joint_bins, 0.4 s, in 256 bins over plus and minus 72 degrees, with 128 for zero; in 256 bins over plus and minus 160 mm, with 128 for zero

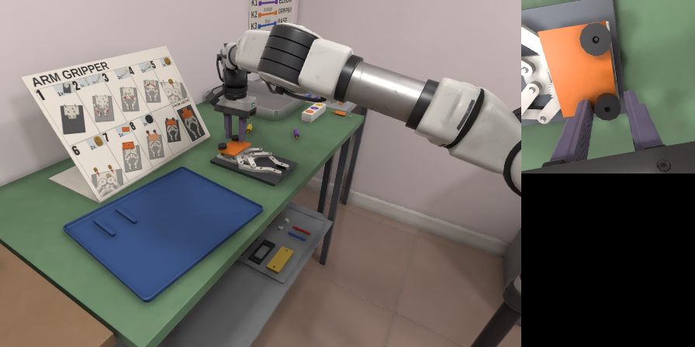R joints -10 102 114 60 67 76 -140, 869 -196 55, 0 0 -100, 100 9 0, 33. Torso joints 628. Base. Camera 362 499 467, 43 -73 -53, -85 -53 4

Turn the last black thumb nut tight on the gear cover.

128 128 128 128 128 128 128 0 128 128 128 128
